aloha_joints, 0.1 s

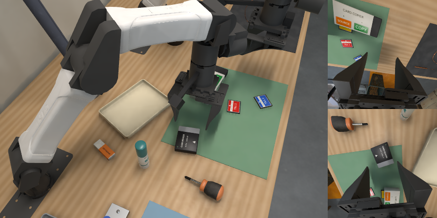R joints 52 45 58 87 100 -41, 344 -34 866, 3 -24 -97, -100 -6 -1, 75. L joints 9 28 71 83 90 9, 399 239 913, -4 0 -100, 0 100 0, 75. Camera 452 -402 1417, -27 54 -80, 92 40 -3
[0.156, 0.495, 1.244, 1.442, 1.567, 0.152, 1.00, 0.900, 0.787, 1.015, 1.516, 1.744, -0.709, 1.00]

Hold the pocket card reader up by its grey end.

[0.156, 0.495, 1.244, 1.442, 1.567, 0.152, 1.00, 0.919, 0.803, 1.007, 1.513, 1.759, -0.805, 1.00]
